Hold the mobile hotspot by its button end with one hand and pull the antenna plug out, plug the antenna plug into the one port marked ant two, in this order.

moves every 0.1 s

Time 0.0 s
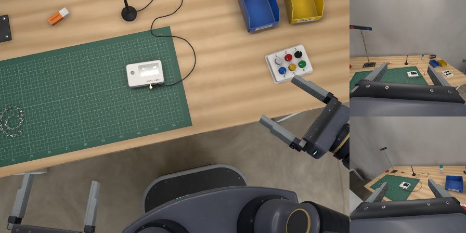C581 R549666288423519561564522574110e590600196 L447650247511518598599496490110e508608167

hold
Re496499502
Re489497505
Re484495507
Re483495508
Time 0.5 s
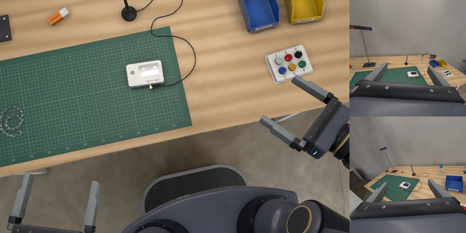C581 R549666288423519561564522573110e586599198 L447650247511518598599496490110e509608167

Re483495508
Re482496509
Re481496510
Re481496510
Re481497511
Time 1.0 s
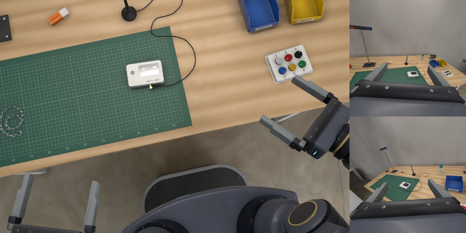C581 R549666288423519561564522573110e577597202 L447650247511518598599496490110e509608167

Re481497511
Re480498512
Re479498513
R497500501500500500460e482499512 L500501503500501500485
R489501504500500500460e491500506 L501506510499503501500
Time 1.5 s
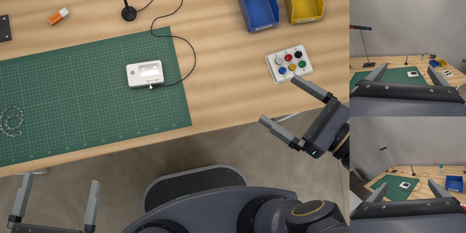C581 R548666288423520561564522573110e566596209 L447650248512518598599496489110e508608167

R480503507499500501460 L502512519498506502500
R471506511495502502500 L504519530496511504500
R468508512491505503460 L505523537495514505500
R469508511488506505460e499501495 L505524538495516506500
R473508509486507506460e498501497 L505523535495516506500
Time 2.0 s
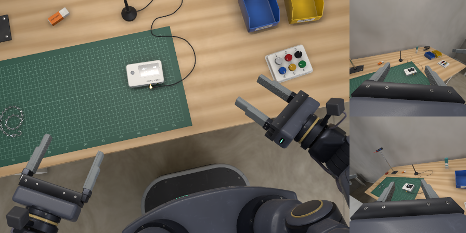C581 R533670294426524563567535566069e568596207 L449661265531527591594502467095e483600170

R477508509485507506460e498500498 L505522532495516506500
R479508507485507506462e500500499 L505521530495516506500
R481509507485508506500e500500501 L505521528494516507500
R481509506485507506500e500499503 L505520527494516507500
R482509505485507506500e500499506 L506520526495516506500
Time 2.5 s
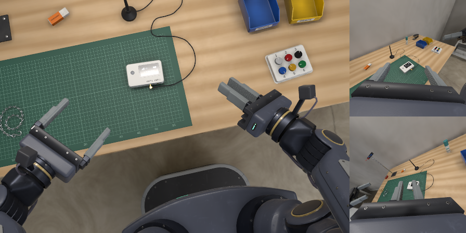C581 R522674297431533564569558544024e568596208 L452672280552541575580507440095e455598184

R482509505485507506500e496499506 L505520526495516506500
R483508505485507505500e491499506 L505520525495516506500
R483509505485507505500e491500508 L505521525494515506500
R484509505486507506500 L505522524494515506500
R485510504485507506500 L505523524495516507500
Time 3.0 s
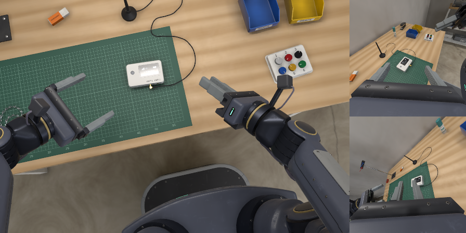C581 R513679300435544563566573518024e564596212 L454684294566553553559507420095e435604201

R485510504485507506500 L506523524495516507500
R485510504485507506500 L506524524495516506500
R485511504486507506500 L506525524495515506500
R484511504486507506500 L507528525495516506500
R485512504486507506500 L509531525495516506500
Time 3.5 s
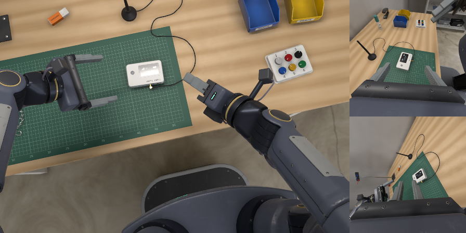C581 R505685303438553558558580489024e561596219 L457698307572564527532504405095e425616223

R485512504485506506500 L510535524495515506500
R486512504486506505500 L511537521495513506500
R488509503488506505500e493503515 L512534516497509504500
R491507501492504503500e491503509 L510526509499504502500
R495504500495502502500e492502506 L506516503
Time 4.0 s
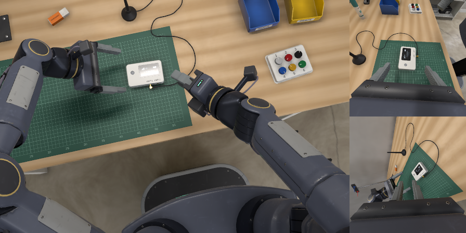C581 R498691305439560552550580467024e557597227 L462714316570570511515500401095e424629244

R499501500e496501503 L503506501
Re498501501
hold
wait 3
L501498499
R501499498
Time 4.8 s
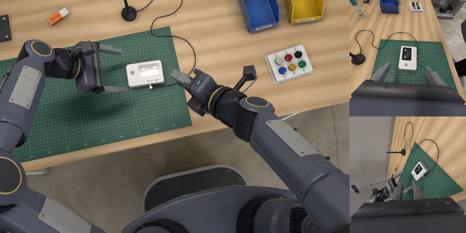C581 R498691305439560551549580466024e556597228 L462715316570570511516500401095e424630244

L501498499
hold
L501499499
hold
L503503499
L506509500
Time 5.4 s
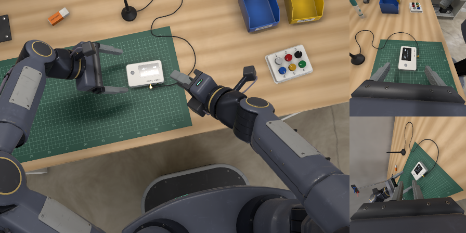C581 R498691305439560551549580466024e557597227 L463716316570570511516500401095e424630244

L511516500500501500500
L514521501
L515522500
L513519500500500501460
L510513500500500501460
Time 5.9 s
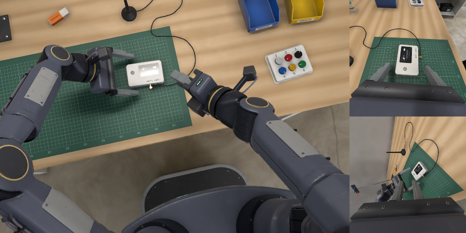C581 R498691305439560551550580466024e557597227 L469726317570571510515500401095e425635249

L507508501500500500460
L504504500
L502501500500500500460
L501499499500500500460
L500499499500500500490
L500499499500500500490
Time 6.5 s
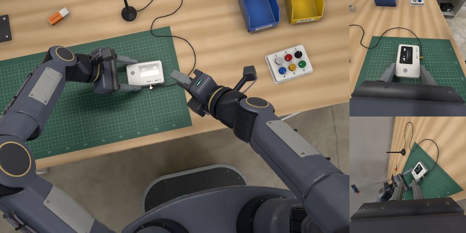C581 R498691305439560551549580466024e557597227 L470728317570571510515500401064e425636251

L500499499500500501490
hold
hold
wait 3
L501495500499499500500
L501491499496498499500
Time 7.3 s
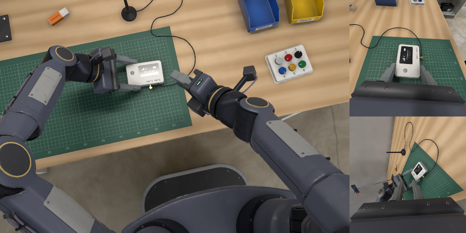C581 R498691305439560551550580466024e557597227 L470727317570571510516498401064e425636250

L501488499491497497500
R501500499 L500488499486496496500
R497504499498502501500 L500489499483495495500
R493508499496504503500 L501490499483494495500
R488512500494506505500 L501491499483494495500
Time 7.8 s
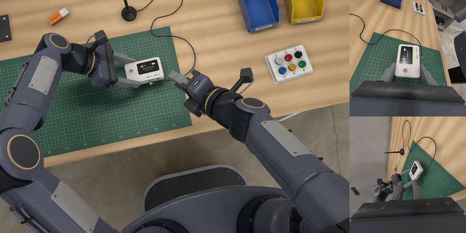C581 R496693305439560551546580461024e553598228 L470722317575567498523472407064e428637253

R485515500493508506500 L501491499483494495500
R484517501492509506500 L501491499482494495500
R485516503491509506500e471511506 L501491499483494495500
R486516505491509507500e471513506 L501490500483495495500
R486515506493508506500e474513507 L500490500485495496500
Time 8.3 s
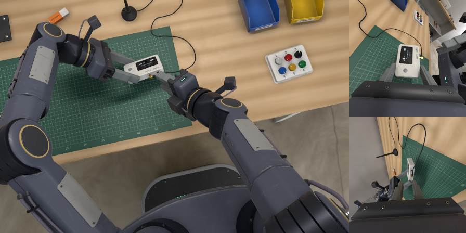C581 R488701306440561552531577445024e538603230 L470718317580558488528445421064e430641258

R488513506495506504500e480511508 L501492500488496497500
R492508505 L501493500492497498500
R497504502499501501500 L501496500496499498500
hold
hold
